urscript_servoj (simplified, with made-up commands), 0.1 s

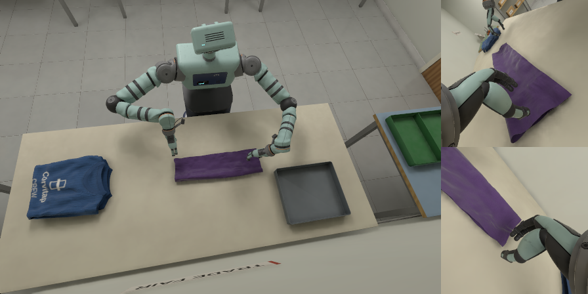R joints 50 75 -34 136 81 -101 99, 466 -234 82, 0 0 -100, 100 0 0, 34, tips 13 16 105, 18 63 105, 4 63 105. L joints 61 54 -34 83 131 -96 -30, 559 198 53, 0 -5 -100, 0 100 -5, 49, tips 13 -8 105, 18 -70 105, 3 -70 105. Torso joints 166. Base. Camera 955 -130 1202, -39 12 -92, 15 99 6
right: servoj([0.8756, 1.3092, -0.5969, 2.3823, 1.4068, -1.7542, 1.7321])
right: rq_move(147)
right: set_thumb([0.013, 0.016, 0.105])
right: set_index([0.018, 0.063, 0.105])
right: set_middle([0.004, 0.063, 0.105])
left: servoj([1.0714, 0.9428, -0.5932, 1.4437, 2.2800, -1.6698, -0.5186])
left: rq_move(99)
left: set_thumb([0.013, -0.008, 0.105])
left: set_index([0.018, -0.070, 0.105])
left: set_middle([0.003, -0.070, 0.105])
set_torso([0.166])
set_base([0.000, 0.000, 0.0000])

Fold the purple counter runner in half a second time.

right: set_thumb([0.012, 0.017, 0.105])
right: set_index([0.018, 0.062, 0.105])
left: servoj([1.0701, 0.9401, -0.5938, 1.4421, 2.2769, -1.6680, -0.5201])
left: rq_move(98)
